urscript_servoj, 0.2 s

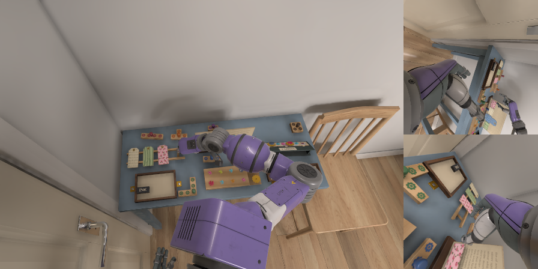R joints -39 40 50 118 68 -41 -49, 265 -517 81, 18 -40 -90, 91 42 -1, 36, tips 15 12 125, 15 82 126, 6 44 74, -10 41 66. L joints 12 35 -61 122 11 -18 137, 211 -111 64, 1 -99 14, -58 11 81, 96, tips 15 12 123, 21 -106 124, 4 -106 125, -13 -107 122. Torso joints 465. Base. Camera 89 -126 979, 14 -46 -88, -96 -29 0
servoj([-0.6788, 0.7048, 0.8765, 2.0669, 1.1924, -0.7133, -0.8535]) # right
rq_move(160) # right
set_thumb([0.015, 0.012, 0.125]) # right
set_index([0.015, 0.082, 0.126]) # right
set_middle([0.006, 0.044, 0.074]) # right
set_ring([-0.010, 0.041, 0.066]) # right
servoj([0.2050, 0.6152, -1.0708, 2.1222, 0.1940, -0.3087, 2.3988]) # left
rq_move(0) # left
set_thumb([0.015, 0.012, 0.123]) # left
set_index([0.021, -0.106, 0.124]) # left
set_middle([0.004, -0.106, 0.125]) # left
set_ring([-0.013, -0.107, 0.122]) # left
set_torso([0.465])
set_base([0.000, 0.000, 0.0000])

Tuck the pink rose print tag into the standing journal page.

servoj([-0.5674, 0.8803, 0.7902, 1.9528, 1.3001, -0.7947, -0.7441]) # right
set_index([0.015, 0.082, 0.125]) # right
set_middle([0.006, 0.043, 0.074]) # right
set_ring([-0.010, 0.041, 0.065]) # right
servoj([0.2063, 0.6155, -1.0715, 2.1217, 0.1951, -0.3082, 2.3988]) # left
set_base([0.000, 0.000, -0.0002])
